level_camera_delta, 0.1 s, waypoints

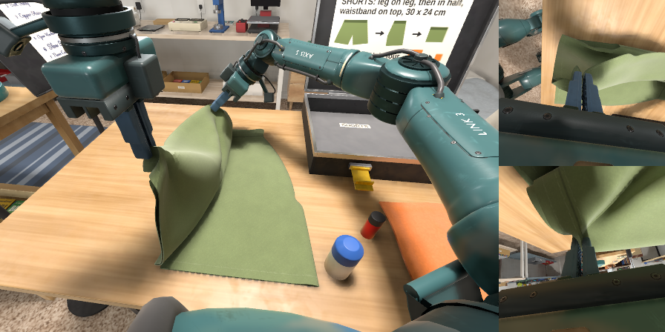R -94 284 573, -68 73 8, -13 -1 -99, 4. L -142 177 235, 0 100 0, 13 0 99, 4. Base. Head -20 42. Camera 1185, 0 67 74, 100 0 0

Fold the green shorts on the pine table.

R543519496500500498497 L573531490499500500498 B500500500 E501500
